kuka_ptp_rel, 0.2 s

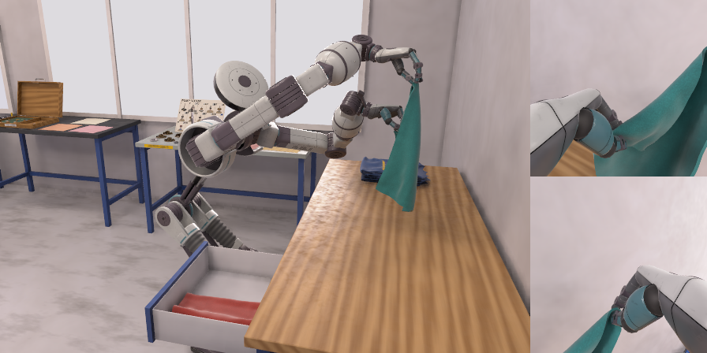R joints 156 15 -84 80 45 -94 72, 873 33 1422, 57 -19 -80, 76 -23 60, 0, tips 22 47 154, 30 67 156, 5 63 154. L joints 104 40 -41 117 27 -89 103, 836 144 1208, 65 -48 -59, -71 -66 -24, 0, tips 23 -43 154, 31 -63 155, 7 -62 154. Torso joints 322. Base. Camera 1033 -1717 1587, -38 87 -31, 92 40 0

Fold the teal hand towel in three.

R: PTP_REL {A1 -0.63, A2 2.54, A3 0.83, A4 4.21, A5 0.63, A6 1.10, A7 -0.57}
L: PTP_REL {A1 1.60, A2 2.25, A3 -0.97, A4 1.06, A5 2.77, A6 -0.63, A7 -4.15}
